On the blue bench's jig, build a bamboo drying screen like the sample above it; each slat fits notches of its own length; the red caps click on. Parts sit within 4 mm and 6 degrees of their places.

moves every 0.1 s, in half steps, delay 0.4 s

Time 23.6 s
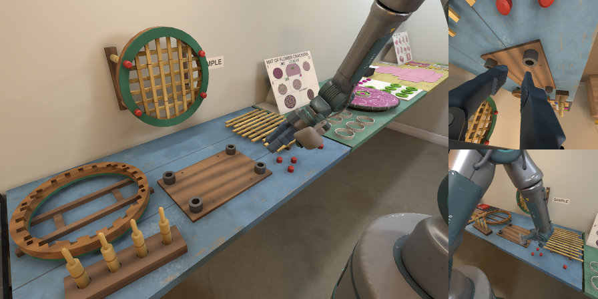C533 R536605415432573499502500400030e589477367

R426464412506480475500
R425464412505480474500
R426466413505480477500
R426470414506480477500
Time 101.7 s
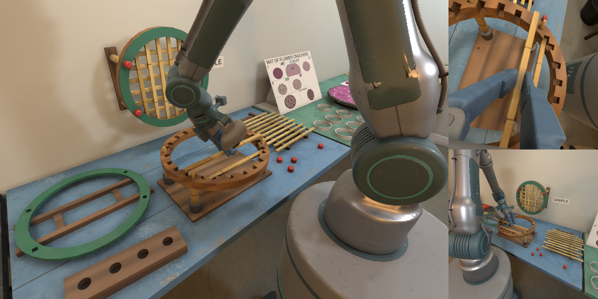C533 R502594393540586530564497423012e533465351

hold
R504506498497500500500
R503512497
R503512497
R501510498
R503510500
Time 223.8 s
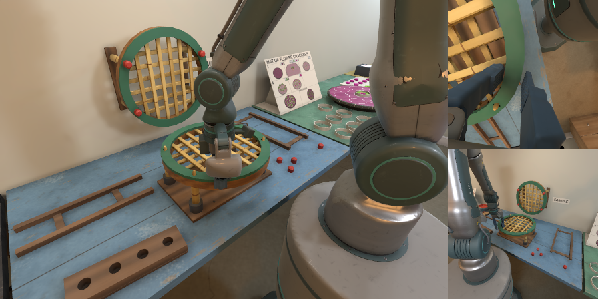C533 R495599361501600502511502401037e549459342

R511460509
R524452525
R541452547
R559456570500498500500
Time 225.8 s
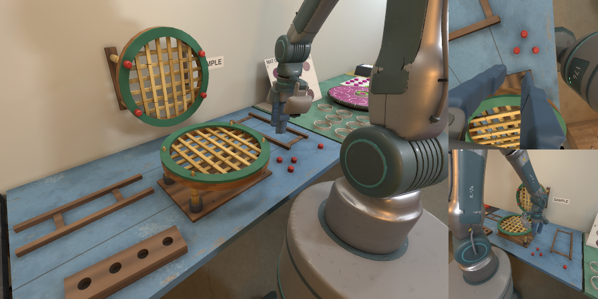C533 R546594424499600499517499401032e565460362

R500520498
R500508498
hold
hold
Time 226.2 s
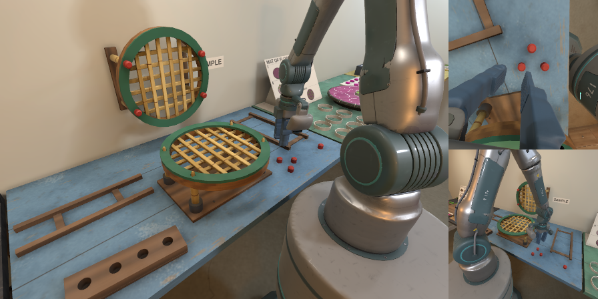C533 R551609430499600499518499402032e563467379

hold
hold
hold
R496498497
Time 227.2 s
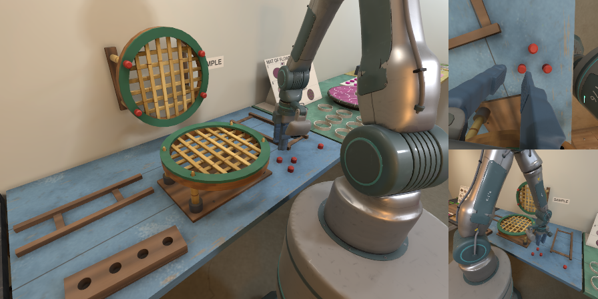C533 R551614430500600500518500402032e562468382

R504552489
R501546494
R500534498
R500522502
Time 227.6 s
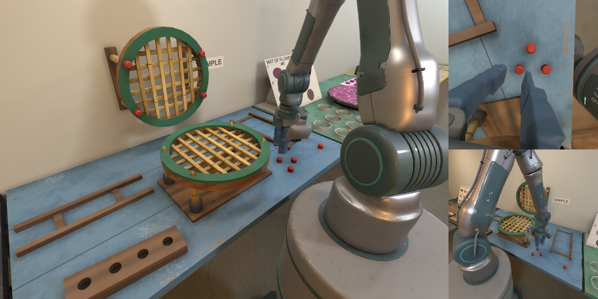C533 R551616429500600500518500402032e562469383

R500514502
R498506502
hold
hold
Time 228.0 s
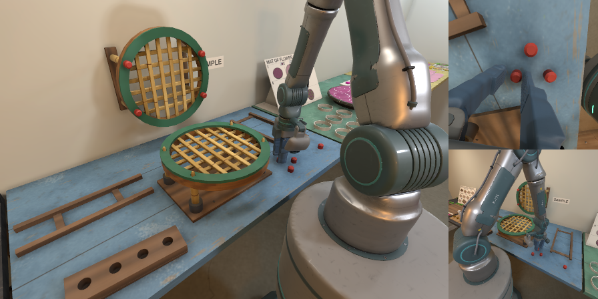C533 R552627428500600500518500402032e560474391

R500498498500500500480
hold
hold
hold
hold
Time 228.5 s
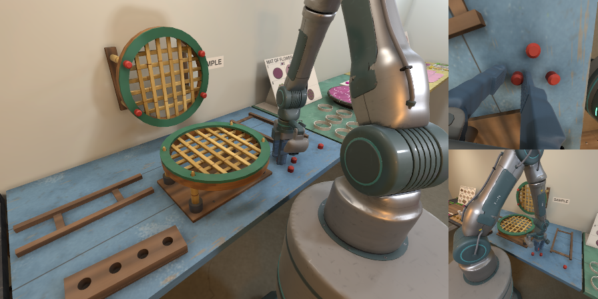C533 R551629428500600500518500402032e560476393

hold
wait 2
R500482498
R498464498
R497436495
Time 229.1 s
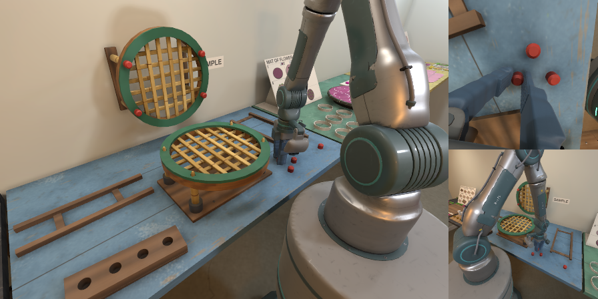C533 R552629428500600500518500402021e560476394

R492414490
R481394482
R470384474
R459384466
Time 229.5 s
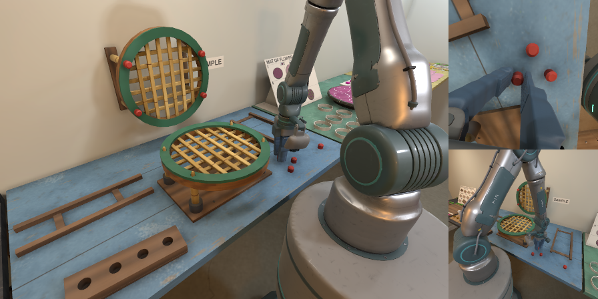C533 R551625428500600500518500402021e561474390

R448390458
R439402453
R438416450
R445444456
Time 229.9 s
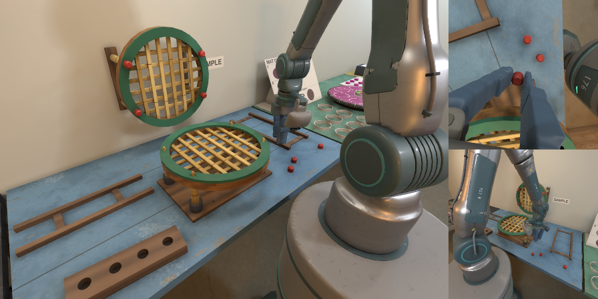C533 R547601424500600500518500402021e563463370

R458474464
R475500479
R491516492
R498514498500500500500
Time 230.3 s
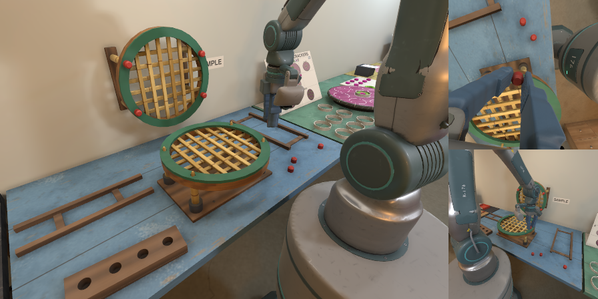C533 R534581414500600501518501402021e566457349

hold
hold
hold
R501510494
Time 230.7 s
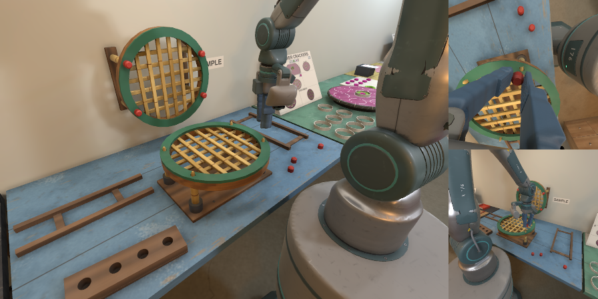C533 R530582411500600499518499402021e565457347

R502524490
R504536489
R504542490
R503534496
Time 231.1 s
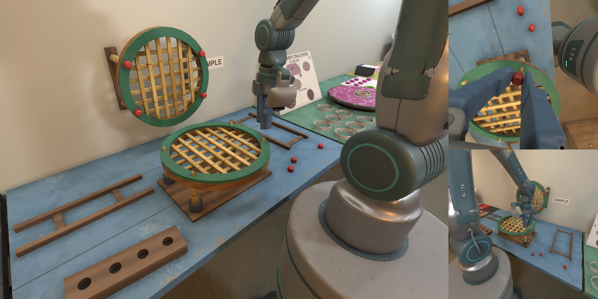C533 R530583411500600500518500402021e565457347

R500522498
R500514498
R500512498
R500514498
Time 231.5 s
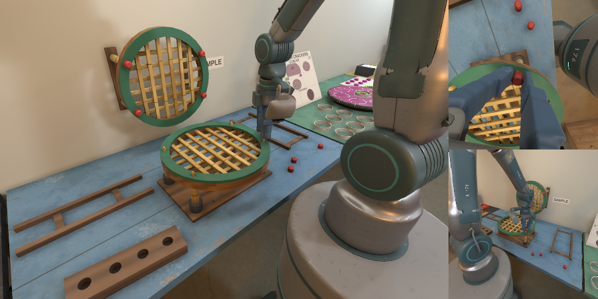C533 R530591409500600500518500402021e563458351

R502514498
R502516498
R501520496
R501520496
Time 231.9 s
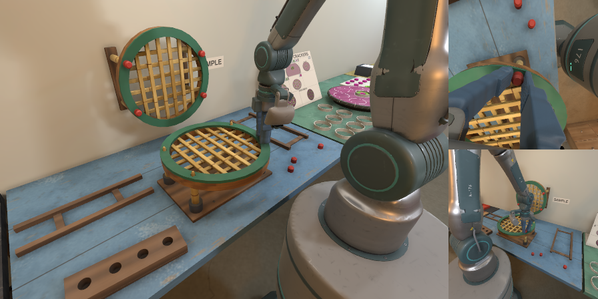C533 R530595409500600500518500402021e561458354

hold
R501510496
R501502496
R503494496
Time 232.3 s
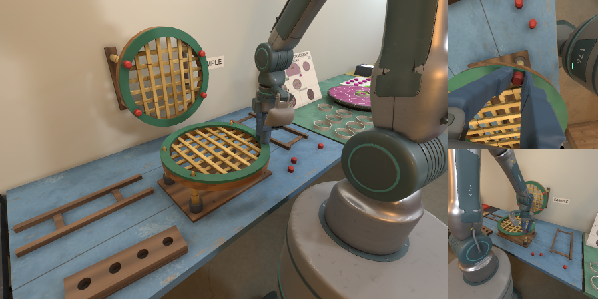C533 R530595409500600501518501402021e561459355

R503488496
hold
R501490496
hold
hold
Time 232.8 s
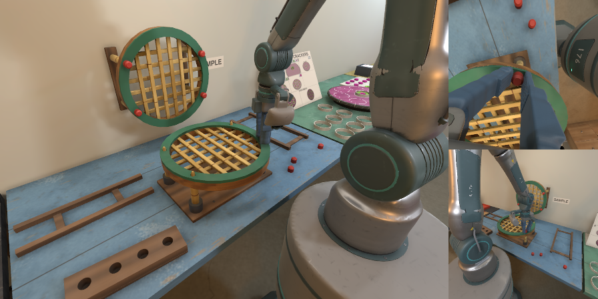C533 R530595409500600500518500402021e561459355

R500500498
R500504500500500500510
hold
R500498498
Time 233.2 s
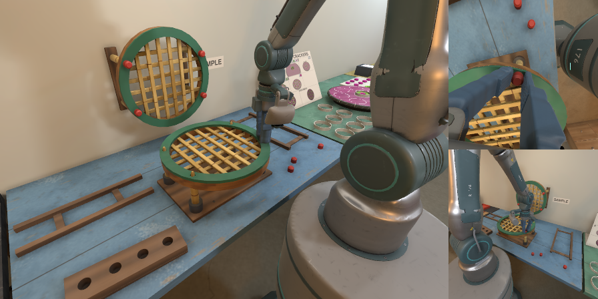C533 R530594409500600500518500402021e561458354

hold
hold
R503496496
R503490494
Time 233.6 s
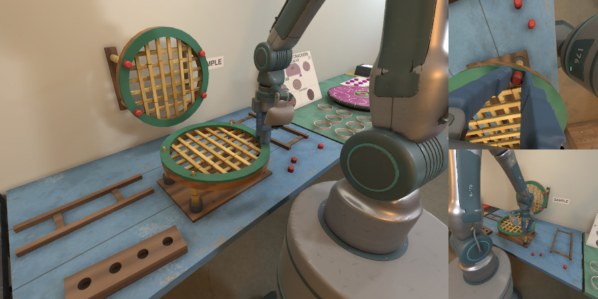C533 R530594409500600500518500402030e561459355

R503476494
R502464498
R511456506
R526460515
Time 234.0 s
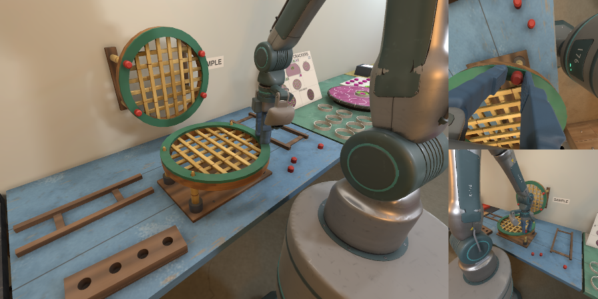C533 R530594409500600500518500402031e561459354

R552486529
R578514544
R590540552500500500500
R594556553
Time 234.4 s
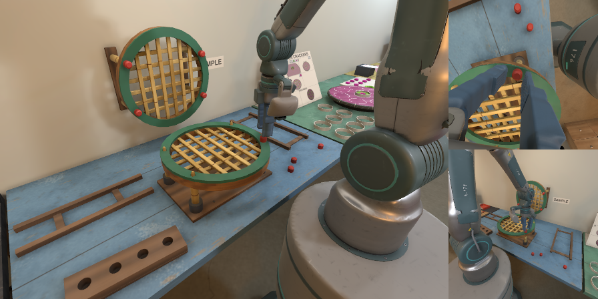C533 R532587410500600500518500402031e564457349

R590570552
R581578547
R561576533
R541568519
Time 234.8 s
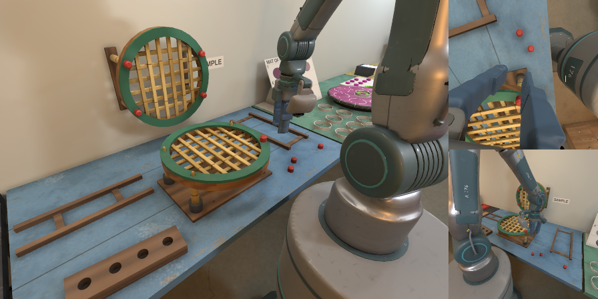C533 R548591419499600499518499402031e566458354

R521550508
R506530501
R500512498
hold
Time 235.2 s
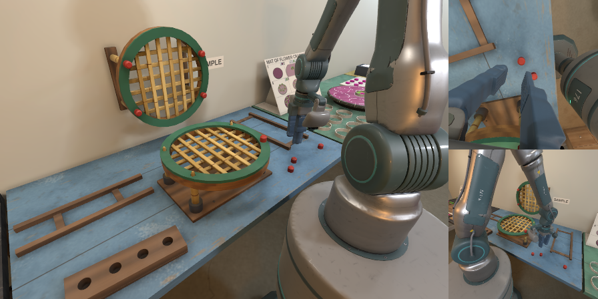C533 R563608429499600499518499402031e569464373

hold
hold
R500510490
R501526484
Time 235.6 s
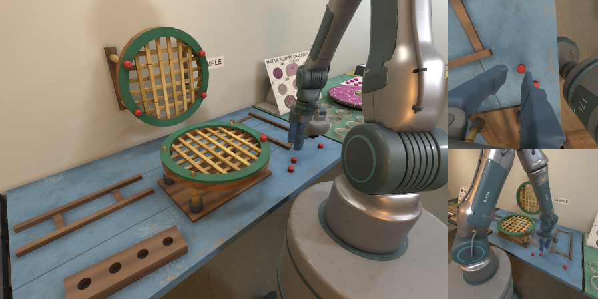C533 R565614430500600500518500402031e569467381

R502542486
R502552490
R501546494
R500532498
R500520500
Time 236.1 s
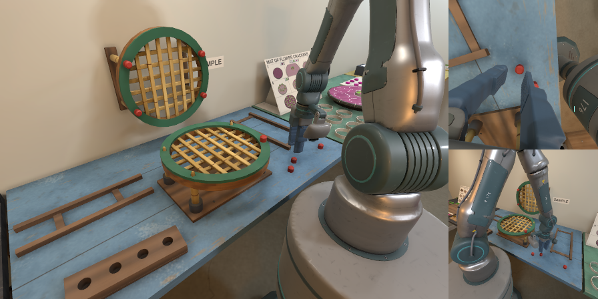C533 R565617428500600500518500402031e569469383

R498514502
R498508502
hold
hold
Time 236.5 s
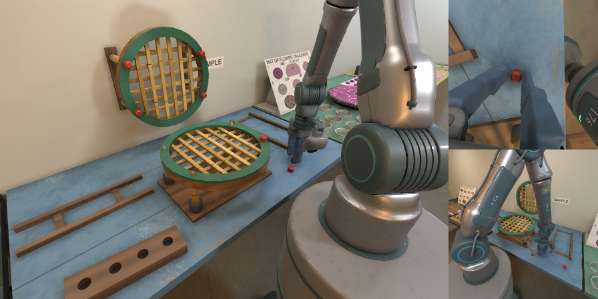C533 R566626427500600500518500402031e569474391

R500496498500500500481
hold
hold
hold
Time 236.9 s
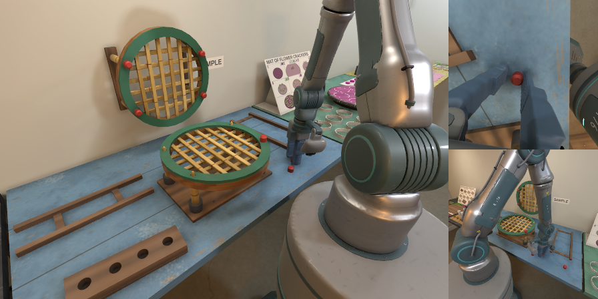C533 R565629428500600500518500402031e568476394

hold
hold
R500484498
R498468498
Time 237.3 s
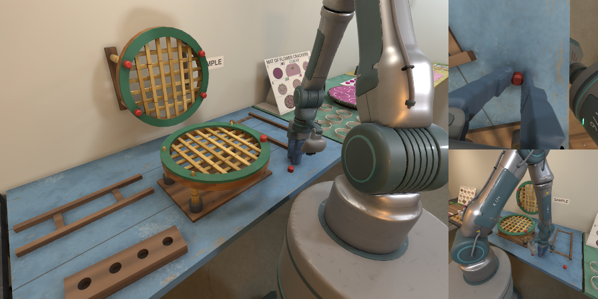C533 R565629428500600500518500402021e568476394

R492442499
R482420501
R460404507
R439400512
R422406515
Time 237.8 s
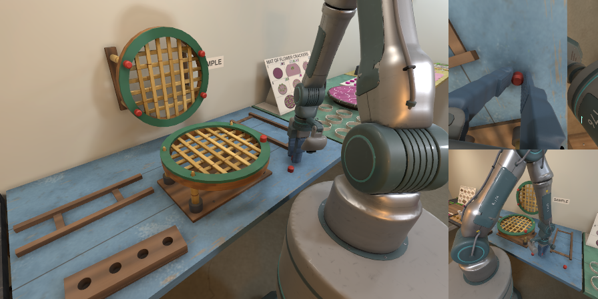C533 R565626428500600500518500402021e569474391

R412416517
R403426520
R397432522
R393440522
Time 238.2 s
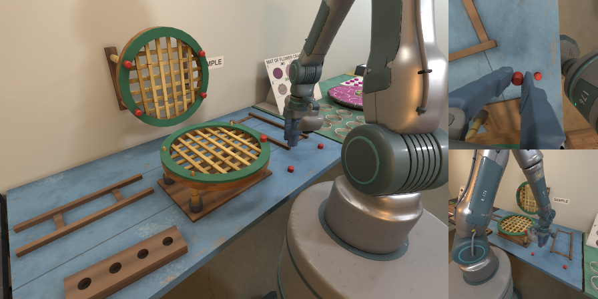C533 R557607430501600500518500402021e566465375

R390446523
R390454523
R393464522
R410480517
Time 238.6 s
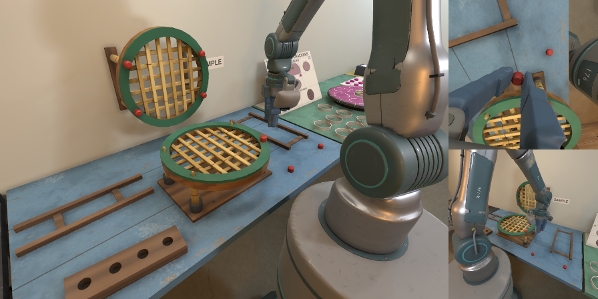C533 R537590434501600500518500402020e561462367

R435494513
R466508506
R489516502
R498512500
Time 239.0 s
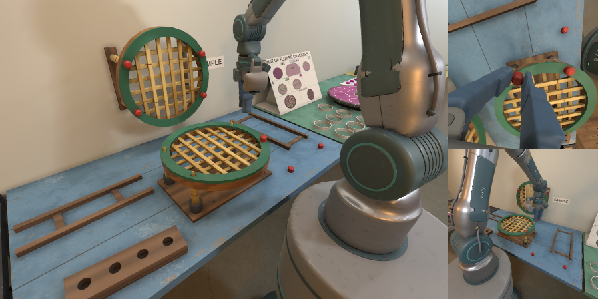C533 R514580439501600499518499402020e553464370

hold
hold
hold
hold
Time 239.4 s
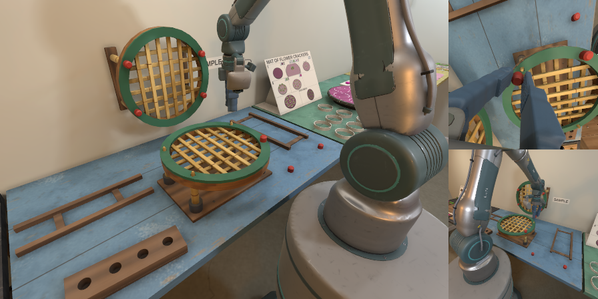C533 R505581441500600499518499402020e548467373

hold
R502498498
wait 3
R503510492
R504524487
R502538486
R502542490
R501534494
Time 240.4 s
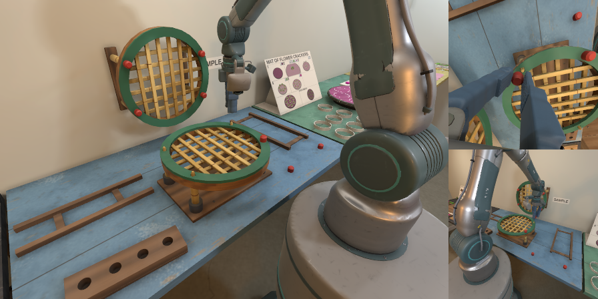C533 R505582441500600499518499402020e548467373

R500520498
R500514498
R502514498
R502516498
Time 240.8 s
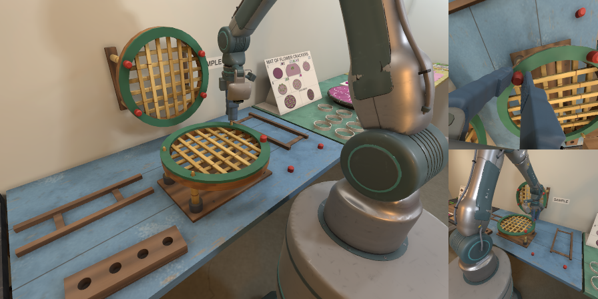C533 R505590439500600499518499402020e546468375

R500516498
R501522496
R502526498
R503526496
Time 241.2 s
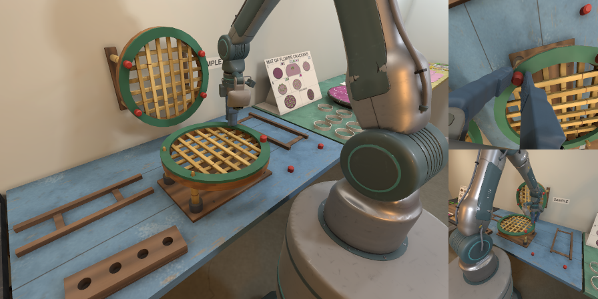C533 R505594439500600499518499402020e545470377

R503524496
R503514496
R503502496
R503494496
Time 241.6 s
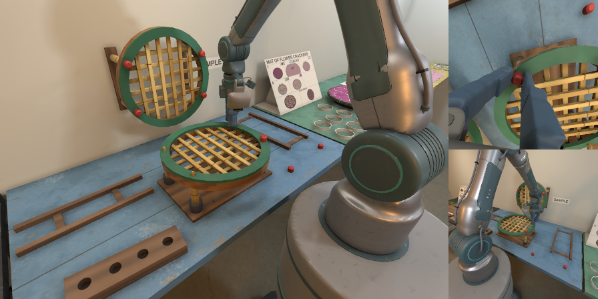C533 R505595439499600501518501402021e545470377

R503488496500500500500
R503486496
hold
hold
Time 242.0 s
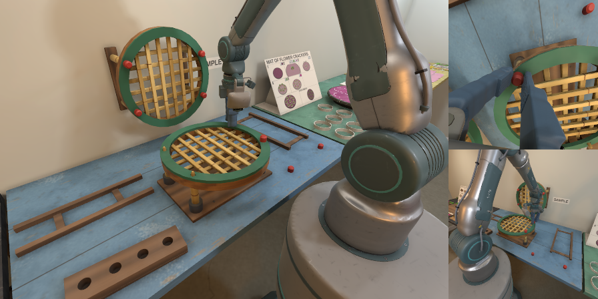C533 R505595439500600500518500402020e545470377

hold
R500500498
R500504498500500500510
hold
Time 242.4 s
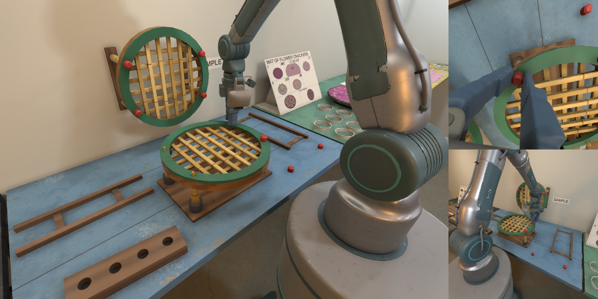C533 R505594439500600500518500402021e546469376

hold
hold
hold
R503496496
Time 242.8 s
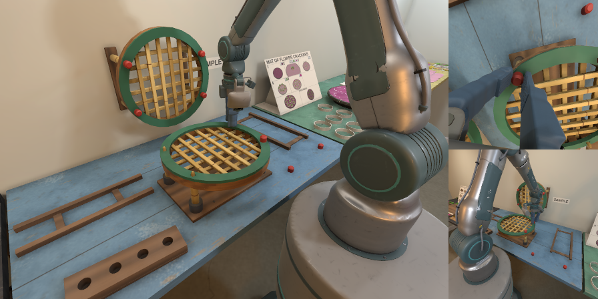C533 R505594439500600500518500402027e545470377

R503490494
R503478494
R503466496
R509458494
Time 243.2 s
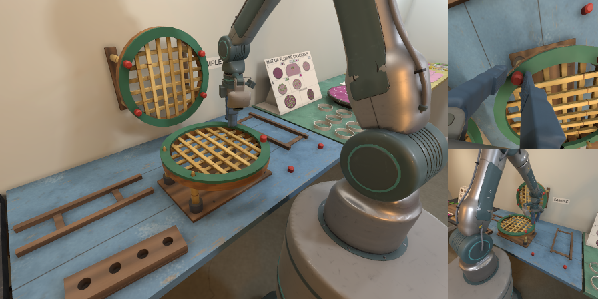C533 R505594439500600500518500402031e545470377

R524456488
R555468477
R581484468
R598502461499498504500
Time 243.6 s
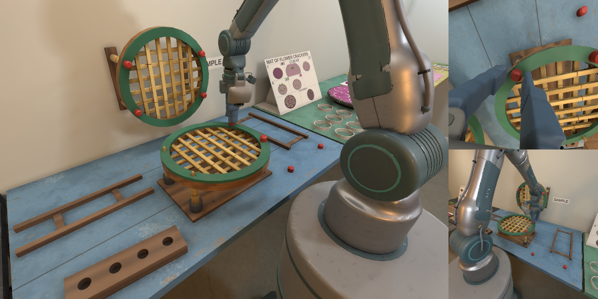C533 R505590438500600500518500402031e547468375

R603516457499496508500
R604526456495492515500
R598534456493488523500
R595542457492486527500
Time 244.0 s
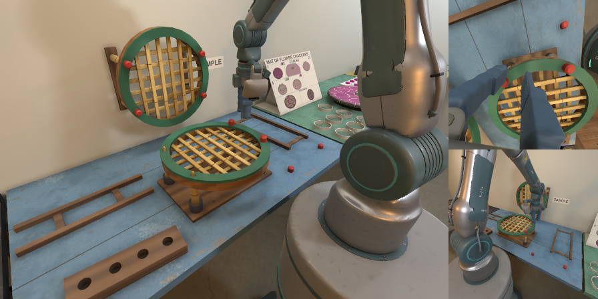C533 R518584433499600500518500402031e554463367

R592550458494486525500
R584560462495490517500
R574566467498494508500
R551566476
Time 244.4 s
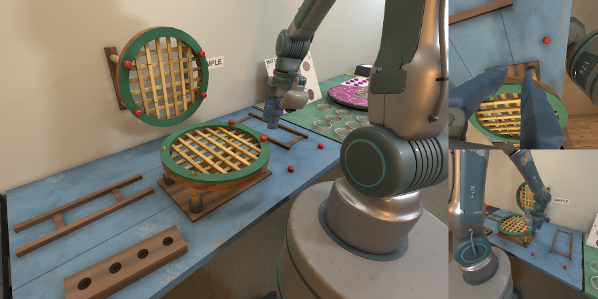C533 R540591424485599496525500403031e565460361

R528558486
R511542493
R503526497
R501512496
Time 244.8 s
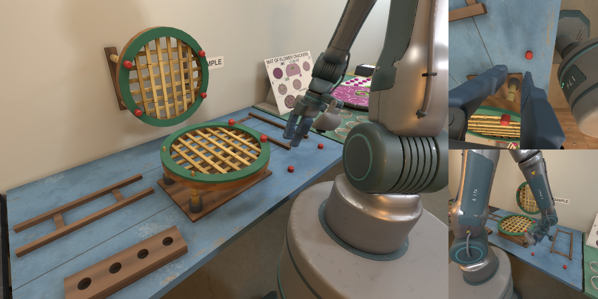C533 R556603418473596492530501405031e573462369

hold
hold
hold
hold
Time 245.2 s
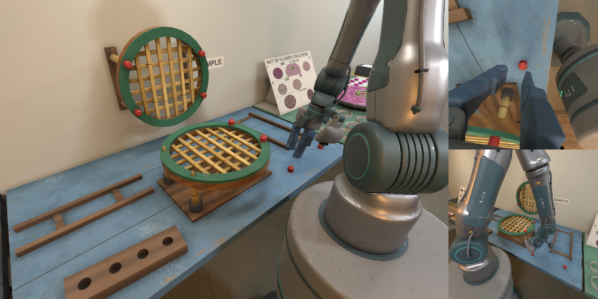C533 R560613416474596492531500405031e575466378

hold
R496498499
hold
R499498497
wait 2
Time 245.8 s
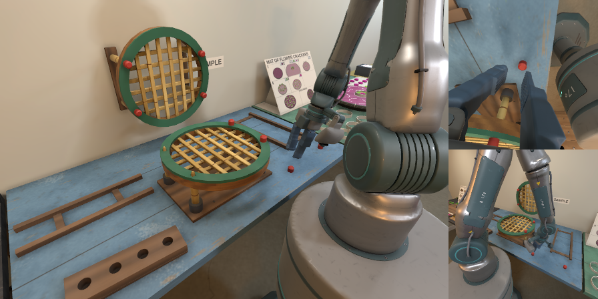C533 R560613416475596492531500405031e575466379

R497508489
R493522481
R492540481
R493552487
R494546492
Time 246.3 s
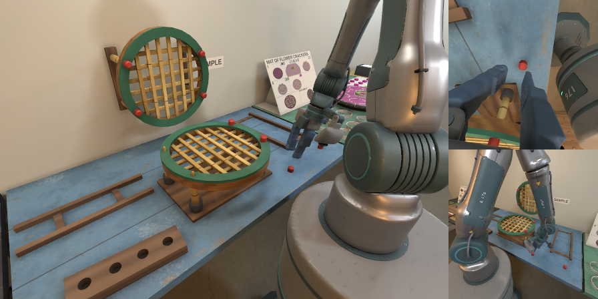C533 R560613416475596492531500405031e575466379

R493532496
R492520498500500500500
R494514500
R496506501
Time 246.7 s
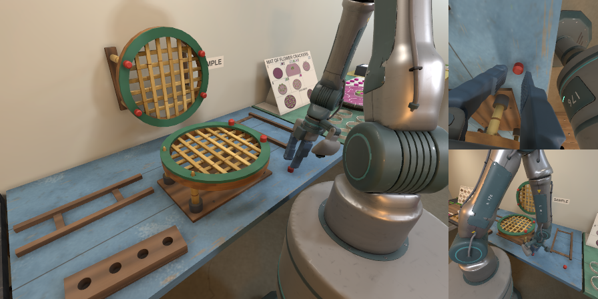C533 R559622413475596492531500405031e575470386

hold
hold
R499498497500500500481
hold
